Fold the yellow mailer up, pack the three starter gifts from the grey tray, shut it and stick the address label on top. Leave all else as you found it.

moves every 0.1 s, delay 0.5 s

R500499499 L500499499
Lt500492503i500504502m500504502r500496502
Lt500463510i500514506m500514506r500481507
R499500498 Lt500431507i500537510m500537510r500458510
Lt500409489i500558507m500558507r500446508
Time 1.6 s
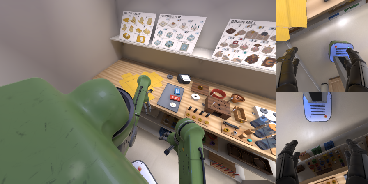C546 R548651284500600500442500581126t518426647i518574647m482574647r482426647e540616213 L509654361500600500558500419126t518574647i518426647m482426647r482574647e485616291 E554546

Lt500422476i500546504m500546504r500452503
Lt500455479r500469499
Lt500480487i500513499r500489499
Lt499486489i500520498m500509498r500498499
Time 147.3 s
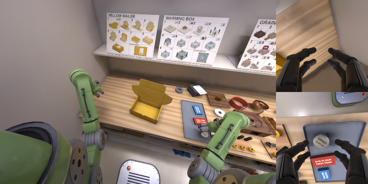C548 R623670308503599512403500526069t518458646i518542646m482542646r482458646e566625250 L425625367490587549432458560030t518523646i518477646m482476646r482523647e446622281 E510548

R501499500500472500500
R500499499500472500500
R501499499500472500500
R501499499500472500500
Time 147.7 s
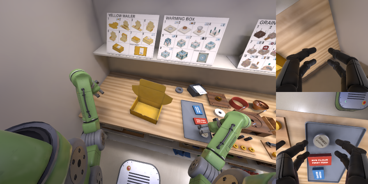C548 R623670308500599512400500500074t518455646i518545646m482545646r482455646e568626250 L425625367490587549432458560030t518523646i518477646m482476646r482523647e446622281 E510548

R501500499500473500500
R501500499500476500500
R501499500500485500500
R500499500500493500500
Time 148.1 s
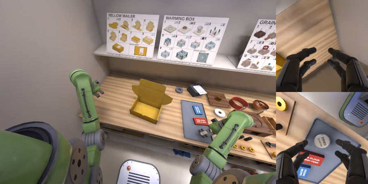C548 R624670309496599511407500464074t518455646i518545646m482545646r482455646e570626252 L425625367490587549432458560030t518523646i518477646m482476646r482523647e445622281 E510548

hold
hold
hold
R500507498
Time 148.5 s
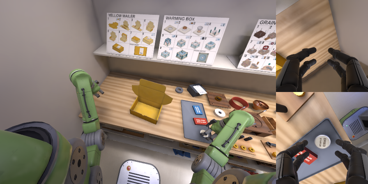C548 R624671309492599509427500432074t518455646i518545646m482545646r482455646e572626254 L425625367490587549432458560030t518523646i518477646m482476646r482523647e445622280 E510548

R501516498
R500522499e500513499
R500521499e499514499 Le500501502
R500513499
R500503499
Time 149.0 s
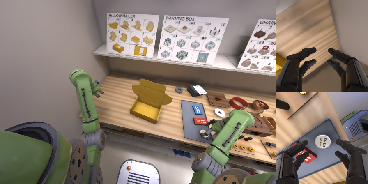C548 R624670309491599508429500430074t518455646i518545646m482545646r482455646e573626254 L425625367490587549432458560030t518523646i518477646m482476646r482523647e446622280 E510548

hold
hold
Rt500503500i500497500m500497500r500504500
Rt500505500i500494500m500495500r500506500
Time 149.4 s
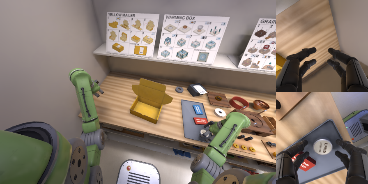C548 R624677308491599508429499430074t518455646i518545646m482545646r482455646e572629254 L425623367490587549432458560030t518523646i518477646m482476646r482523647e445621281 E510548

Rt500505500m500495500
Rt500505500i500495500m500495500r500505500
Rt500505500i500495500m500495500r500505500
Rt500505500i500495500m500495500r500505500
